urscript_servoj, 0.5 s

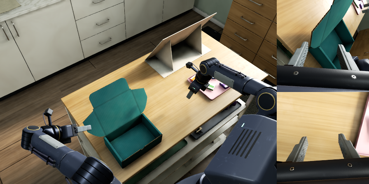R joints 14 12 7 94 -19 61 -22, 476 -329 970, 21 5 -98, 32 -95 2, 62. L joints -1 28 -30 73 46 93 -63, 520 246 1042, 12 -80 -59, -58 -54 61, 59. Torso joints 428. Base. Camera -51 311 1928, 54 -32 -77, -52 -86 0
servoj([0.2514, 0.2170, 0.1148, 1.6337, -0.3281, 1.0574, -0.3792]) # right
rq_move(112) # right
servoj([-0.0203, 0.4838, -0.5283, 1.2714, 0.8065, 1.6159, -1.0966]) # left
rq_move(119) # left
set_torso([0.428])
set_base([0.000, 0.000, 0.0000])

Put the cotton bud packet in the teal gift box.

servoj([0.4048, 0.4752, 0.0579, 1.1967, -0.3212, 1.2971, -0.7311]) # right
servoj([0.1358, 0.7263, -0.3677, 0.9717, 1.0555, 1.8305, -1.2040]) # left
set_base([0.000, 0.000, 0.0006])
